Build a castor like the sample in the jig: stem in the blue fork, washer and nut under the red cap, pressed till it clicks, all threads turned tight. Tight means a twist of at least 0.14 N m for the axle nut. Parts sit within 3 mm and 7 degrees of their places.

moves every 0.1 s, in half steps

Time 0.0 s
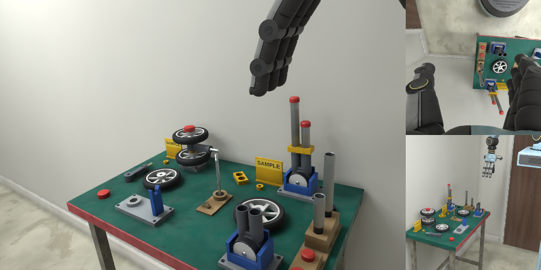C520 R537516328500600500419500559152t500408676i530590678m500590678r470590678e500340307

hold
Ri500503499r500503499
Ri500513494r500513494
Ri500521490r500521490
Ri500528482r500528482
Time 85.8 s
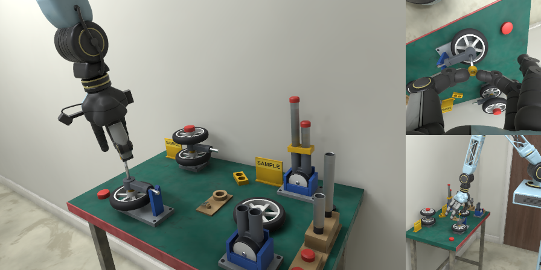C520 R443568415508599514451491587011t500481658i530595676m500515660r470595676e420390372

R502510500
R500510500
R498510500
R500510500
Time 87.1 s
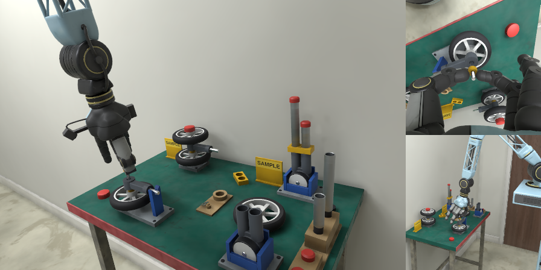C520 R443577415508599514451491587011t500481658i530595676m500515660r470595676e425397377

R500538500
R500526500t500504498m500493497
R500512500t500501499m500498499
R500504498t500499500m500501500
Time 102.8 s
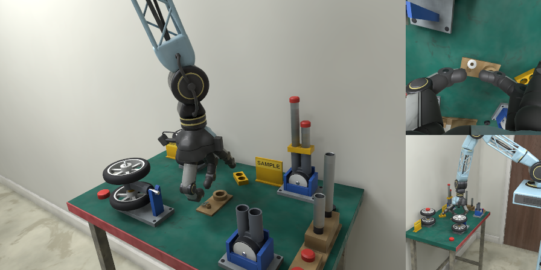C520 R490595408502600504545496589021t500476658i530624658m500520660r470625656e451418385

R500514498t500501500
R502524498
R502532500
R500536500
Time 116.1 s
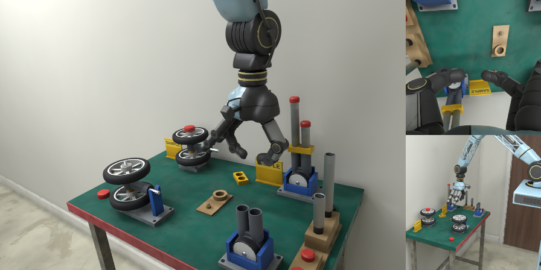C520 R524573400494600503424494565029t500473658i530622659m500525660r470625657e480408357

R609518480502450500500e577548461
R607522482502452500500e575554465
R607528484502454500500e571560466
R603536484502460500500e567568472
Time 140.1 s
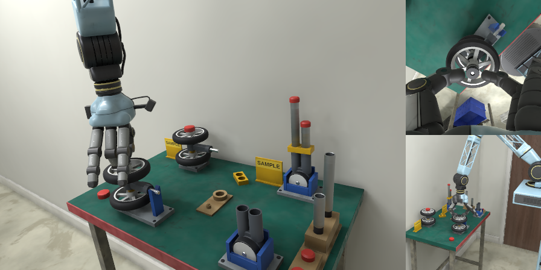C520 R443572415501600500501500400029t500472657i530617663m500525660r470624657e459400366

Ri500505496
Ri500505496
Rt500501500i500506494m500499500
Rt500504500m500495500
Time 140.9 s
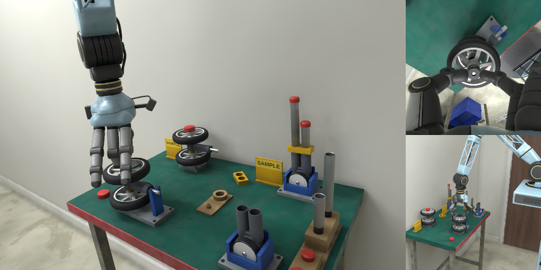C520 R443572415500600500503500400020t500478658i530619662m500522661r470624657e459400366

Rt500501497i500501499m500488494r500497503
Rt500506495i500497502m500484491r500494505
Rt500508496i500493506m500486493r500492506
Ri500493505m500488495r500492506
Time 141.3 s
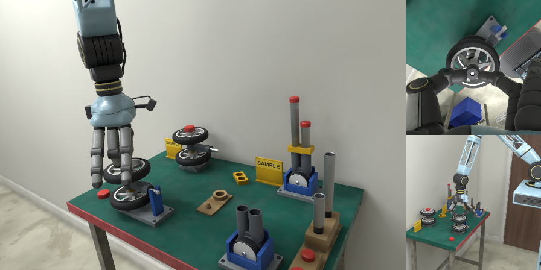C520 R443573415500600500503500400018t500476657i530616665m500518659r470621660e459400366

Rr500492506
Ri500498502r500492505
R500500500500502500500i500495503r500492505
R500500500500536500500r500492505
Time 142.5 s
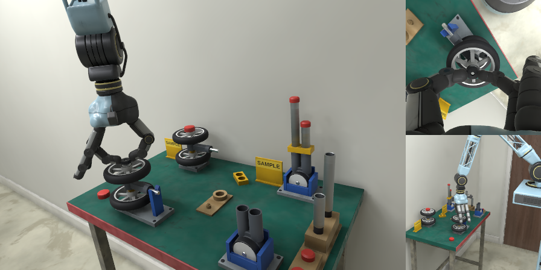C520 R443572415500600500402500479018t500477657i530608670m500518660r470600674e440396372

R500502500500610500500
R500502498500610500500e451500514
R500502498500610502500t500510496i500501499m500485493r500499501
R500502498500612502500
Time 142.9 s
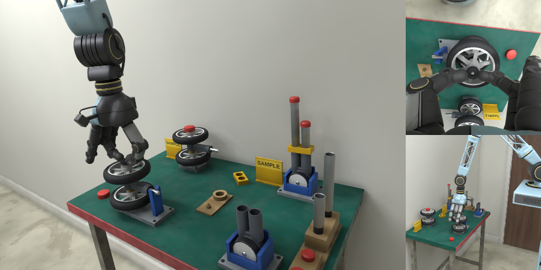C520 R443572415500600500418500557018t500477657i530608670m500518660r470598675e431396375

R502502498500612500500i500500499r500498501
R500502498498610500500
R500502500500610500500e447506516
R500502500500610500500
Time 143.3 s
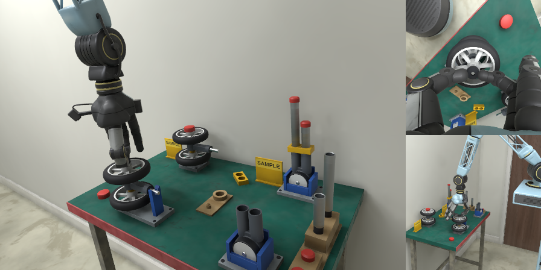C520 R443572415500600500485500599017t500478658i530603673m500519660r470596676e421396377

R500502498500610500500
R500502498500610500500
R500502498500610500500
R500502500500610500500e439516516
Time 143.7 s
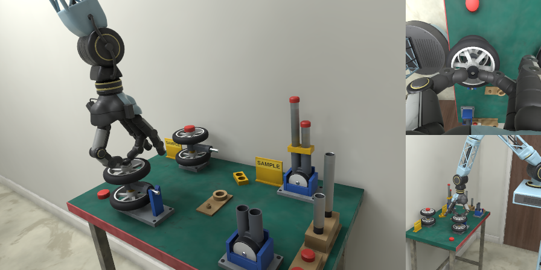C520 R443572415500600500569500572017t500478658i530602674m500519660r470596676e410398380

R500502500500610500500
R500502500500608500500
R500502498502606500500t500508496i500506497m500486493r500499500e438524512
R500502498500602498500t500504498i500503499m500493497
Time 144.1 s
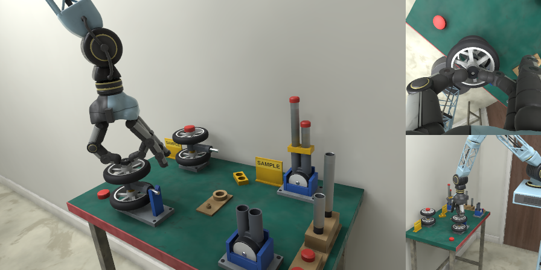C520 R443572415499600500600501501017t500478658i530603674m500519660r470595676e397402383

R500502500500600498500t500499500i500499500m500500501r500501500
R500502500500580500500i500497502m500501500r500501500
R500502498500540500500t500499500
R500502498500510500500t500499500m500501500
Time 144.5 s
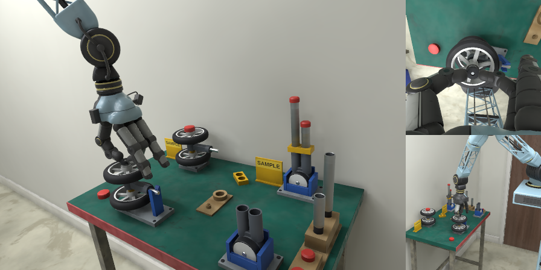C520 R443572415500600500586500449020t500477658i530600675m500520661r470596676e388406385

Rt500498500i500506496m500503500r500505497
Rt500494501i500508495m500506500r500509495
Ri500513491m500507500r500517490
Rt500495500i500518487m500504499r500516490
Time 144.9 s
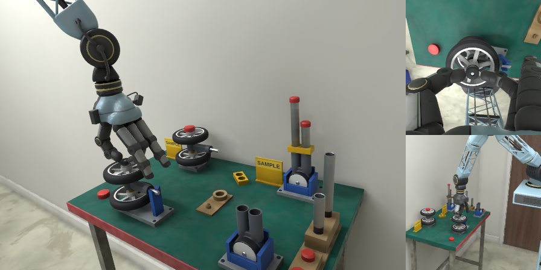C520 R443573415500600500586500449028t500473658i530607671m500525661r470604671e388406385

R500500500500482500500t500499500i500513490m500501500r500515490
R500500500500446500500t500501500i500507494m500499500r500512491
R502500498500416500500i500506495m500499500r500509493
R502500498500402500500i500506494r500507495
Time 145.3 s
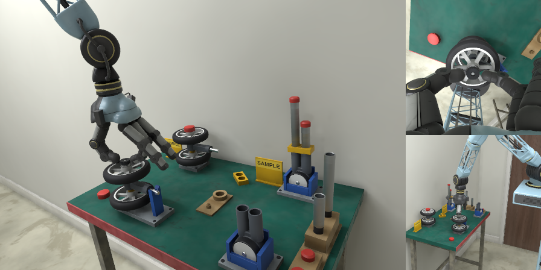C520 R443573415500600500596500472031t500472658i530618663m500526660r470619661e394403384

R500500500498398500500i500506495e550482492
R500498500498396500500
R500498500500392500500i500504496
R502500498500390500500i500503497e559484486
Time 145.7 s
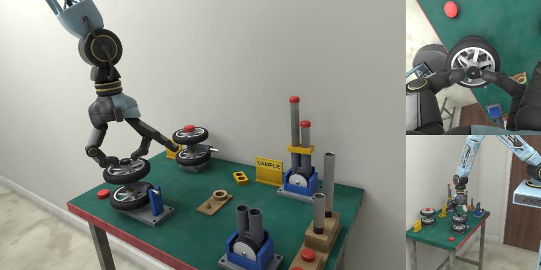C520 R443573415500600500584500554030t500472658i530623658m500525660r470625657e406399381

R500500500500390500500
R498500500500390500500i500503497
R500500500500390500500
R502500500498390500500
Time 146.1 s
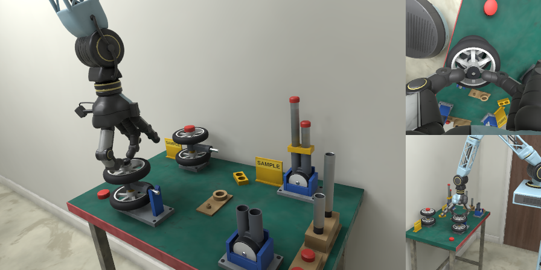C520 R443573415500600500518500598030t500472658i530622659m500525660r470624657e417397379

R500498500498390500500e544496490
R498500500500390500500
R500500500500390502500
R500500500500390502500
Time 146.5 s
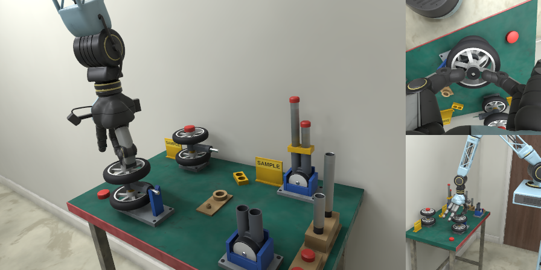C520 R443573415500600500450500586030t500472658i530622659m500525660r470624657e427396376

R500500500500390500500e538500489
R500500498500390500500
R500500500500390500500
R500500500500390500500
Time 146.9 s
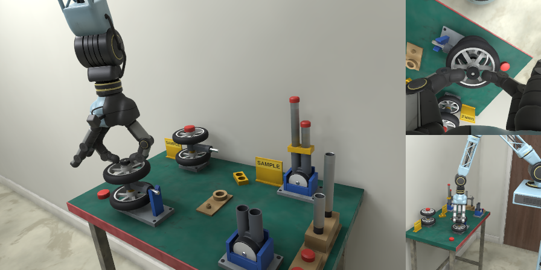C520 R443573415500600500401500513030t500472658i530622659m500525660r470624657e436396373

R500500500500390500500
R498500500500390500500
R500500500500392500500e544506488
R500500498500392500500
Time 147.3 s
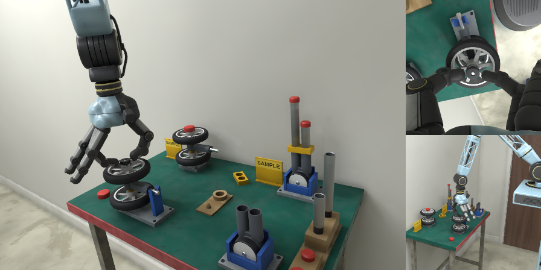C520 R443573415500600499422500437030t500472658i530622659m500525660r470624657e446397371

R498498498502390500500
R500500500502390500500
R500500500500396500500e553514484
R500500500500430500500
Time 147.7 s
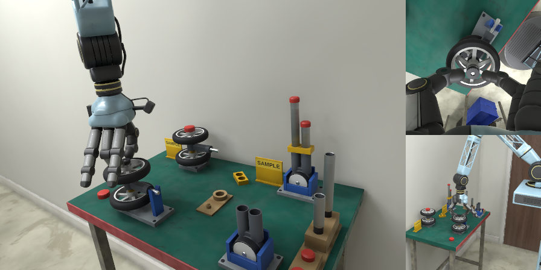C520 R443573415501600500491500400030t500472658i530622659m500525660r470624657e457400367

hold
hold
hold
Rt500501500i500502498m500498500
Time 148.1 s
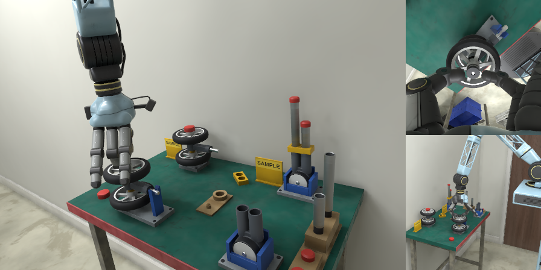C520 R443573415500600500503500400030t500472658i530622659m500525660r470624657e459400366

R500500500500500500500t500505500m500495500
Rt500508500m500492500
Rt500509500i500503497m500495500
Rt500503500m500499500
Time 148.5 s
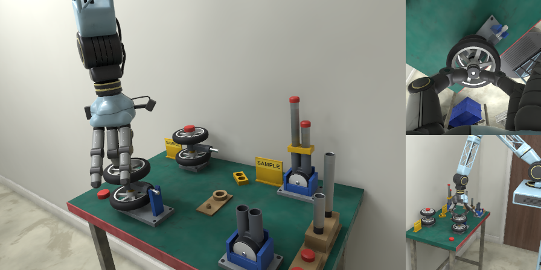C520 R443573415501600500503500400020t500477659i530621660m500521661r470624657e459400366

Rt500500498i500502498m500495497r500498501
Rt500503496i500499501m500488493r500495504
Rt500506495i500495504m500483491r500493506
Ri500493506m500486493r500492506
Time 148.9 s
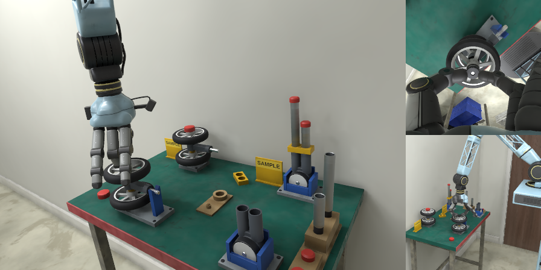C520 R443573415500600500503500400018t500477657i530618663m500519659r470619661e459400366

Rt500509496i500492506m500486494r500492506
Ri500493505r500492506
Rr500492505
R500500500500506500500i500499501m500485493r500492505
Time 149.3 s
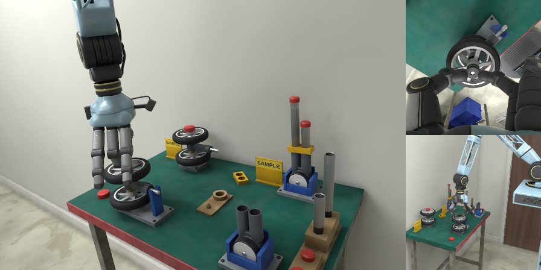C520 R443573415501600500503500400018t500477657i530607671m500519660r470611668e459400366

R500502500500540500500i500501499r500492505
R500502500500582502500r500492505
R500502500500606502500r500492505
R502502500498612500500i500497502r500493504e441488520
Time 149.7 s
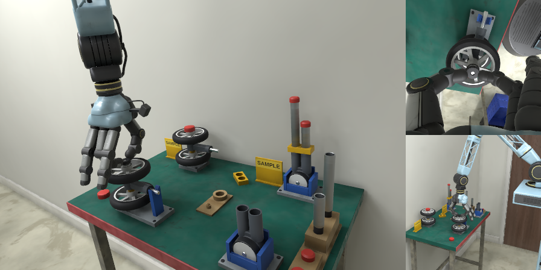C520 R443573415500600500447500415018t500477657i530608670m500519660r470600674e453398368

R502502498498612500500i500495503
R500502500500610500500
R502502498500610500500
R502502500498610500500
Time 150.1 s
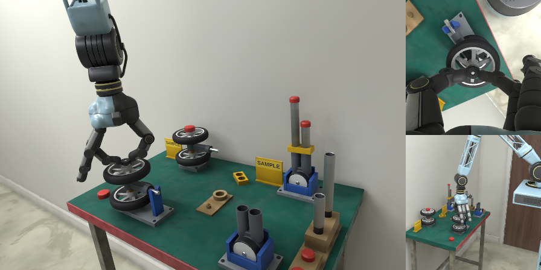C520 R443573415500600501404500470018t500477657i530603673m500519660r470598676e442396372

R500502500498612500500i500498501r500499500
R500502498500612500500
R502502498500610500500
R502502498500610500500i500498501r500498501e451502516
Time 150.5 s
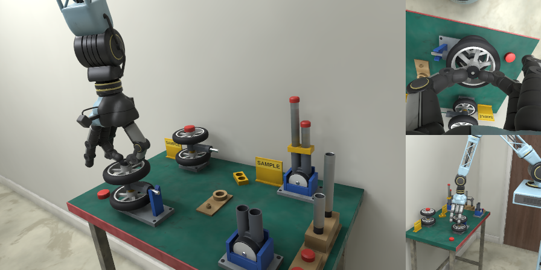C520 R443573415500600500413500549018t500477657i530602674m500519660r470596676e433396374

R502502500500610500500
R500502498500610500500
R500502498500610502500
R500502498500610502500
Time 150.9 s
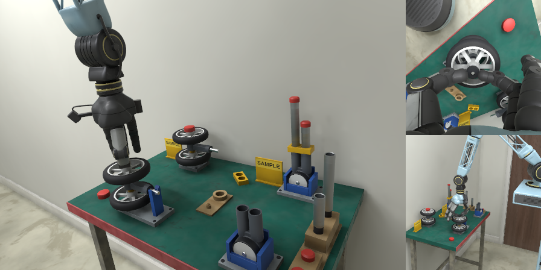C520 R443573415500600500485500599018t500477657i530601674m500519660r470595677e423396377

R500502498500610500500e443508514
R500502500500610500500
R500502500500610500500
R502502498500610500500
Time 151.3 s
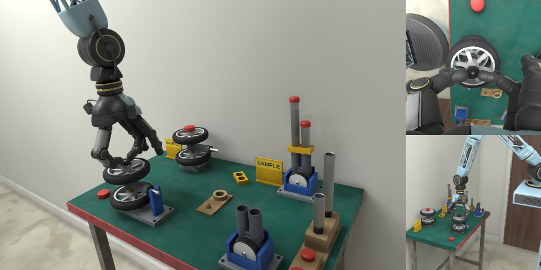C520 R443573415500600500561500579018t500477657i530601674m500519660r470595677e413398380

R500502498500610500500
R498502498500608500500e435520516
R500502500500608500500
R500502500500606500500t500508497i500499500m500487494
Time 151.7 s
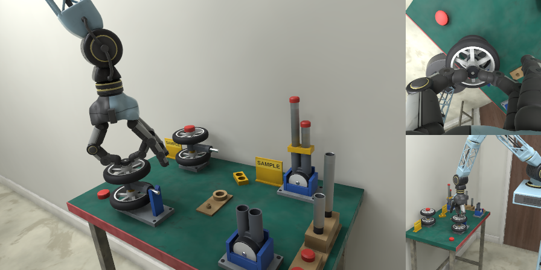C520 R443573415499600500599500511018t500477657i530600674m500518660r470595677e400401383

R500502500500602500500t500503499m500494498
R502502498500598498500t500499500i500501500m500499500
R502502498500574498500i500501500m500501500
R500502500500536500500t500499500e476512505
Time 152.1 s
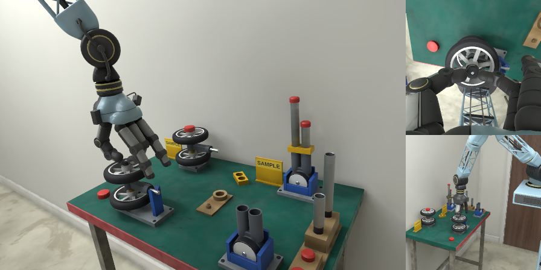C520 R443573415500600500588500452020t500476658i530601674m500519660r470595677e390405385

R500502500500510500500t500499500m500501500
Rt500497500m500503500
Rt500495500m500505500
Rt500495500
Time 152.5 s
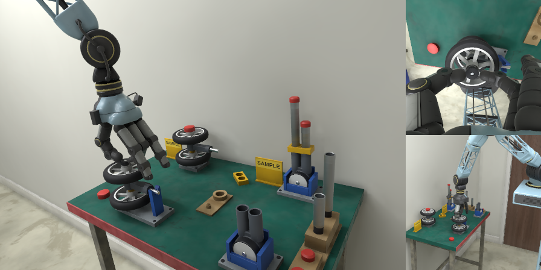C520 R443573415500600500587500451024t500474657i530601674m500522660r470595677e388406385

Rt500497500
R500500498500474500500t500499500i500509494r500511494
R500500498500436500500t500501501i500516489r500517491
R502500500500410500500i500518488r500521487
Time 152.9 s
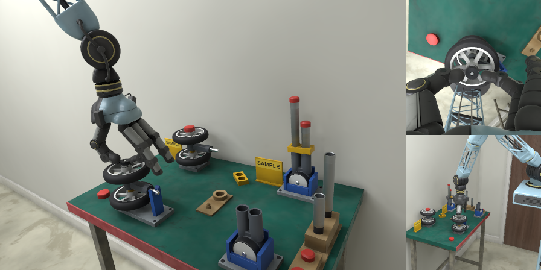C520 R443573415500600500598500478030t500472658i530610668m500525660r470606671e392405385

R502498500500402500500i500515489r500516489e550480492
R500500500498400500500t500501500i500510492r500513490
R498500500498396500500r500509492
R500500500500394500500i500505496r500507495
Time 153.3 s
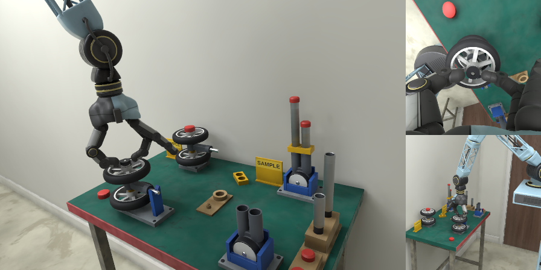C520 R443573415500600500586500551029t500472658i530620661m500525660r470621659e402401383

R502498500500394500500
R500498500500396500500
R498500500498396502500
R500500498498394502500
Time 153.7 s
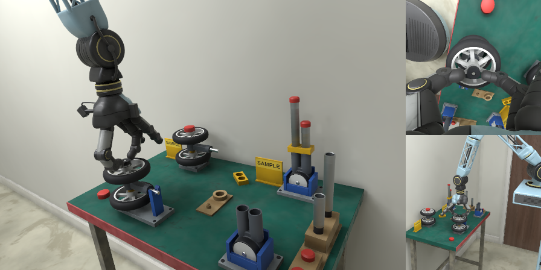C520 R443573415500600500526500597029t500472658i530625657m500525660r470624657e415398380

R502500500500394500500e546494488
R500500500500396500500
R498500500500396500500
R500498500500396500500
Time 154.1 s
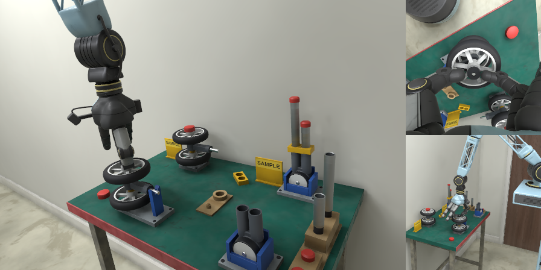C520 R443573415500600500451500587029t500472658i530625657m500525660r470624657e424396377

R502500500500396500500
R500500500500394500500
R498500500500394500500e540500489
R500500500500396500500
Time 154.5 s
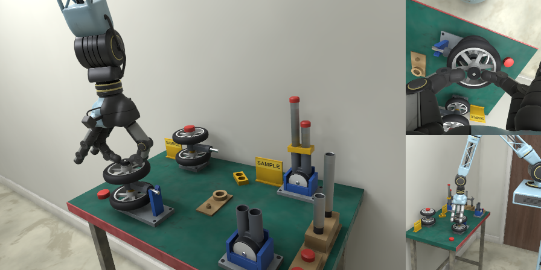C520 R443573415500600500407500537029t500472658i530625657m500525660r470624657e433396374

R498500500500396500500
R500500500500412500500
R500500500500450500500
hold
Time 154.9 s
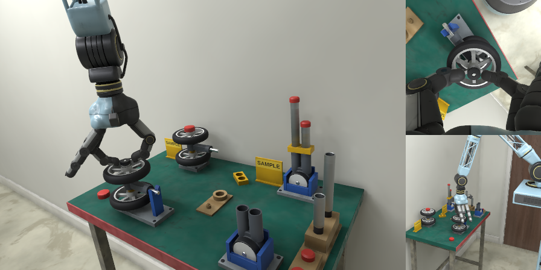C520 R443573415500600500403500476029t500472658i530625657m500525660r470624657e440396372

hold
hold
Rt500503500m500497500
Rt500506500m500495500
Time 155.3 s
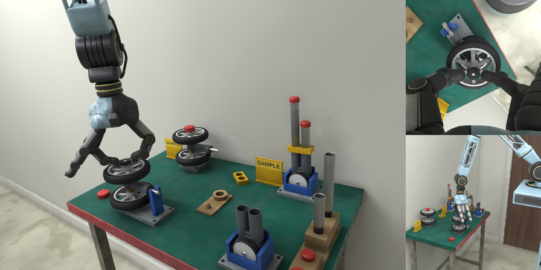C520 R443573415500600500403500477027t500473658i530625657m500524660r470624657e440397372

Rt500510500m500495500
Rt500504500m500495500
Rt500499499m500497498
R500500498t500503496i500496503m500487493r500496503
